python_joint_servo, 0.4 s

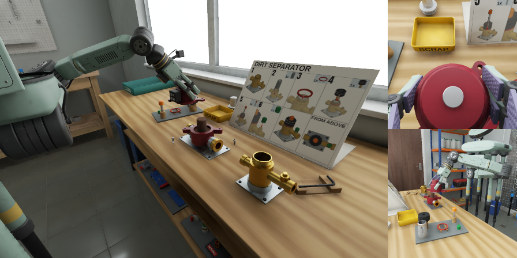R joints -74 97 68 127 94 73 -40, 720 15 183, 58 -19 -79, -30 -95 1, 74. Torso joints 614. Base. Camera 178 -501 390, 65 61 -45, 65 -75 -7
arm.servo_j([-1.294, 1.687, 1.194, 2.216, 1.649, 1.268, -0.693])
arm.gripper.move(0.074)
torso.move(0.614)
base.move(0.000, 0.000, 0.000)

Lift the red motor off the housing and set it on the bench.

arm.servo_j([-1.379, 1.590, 1.281, 2.134, 1.691, 1.214, -0.495])
arm.gripper.move(0.065)
